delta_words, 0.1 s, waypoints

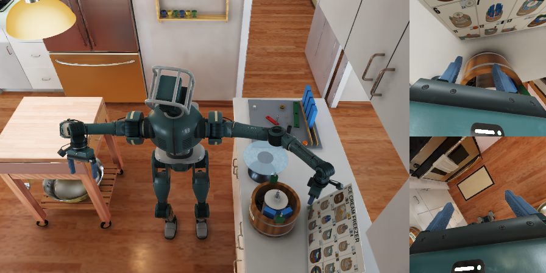R -542 1135 839, 0 91 -42, -94 15 32, 110. L 513 1297 817, 0 100 1, -56 1 -83, 64. Base. Camera 1507, 0 73 68, 100 0 0

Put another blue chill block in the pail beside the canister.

R away 1 L right 8 down 2 away 4 ccw 1 close 1 B500500500
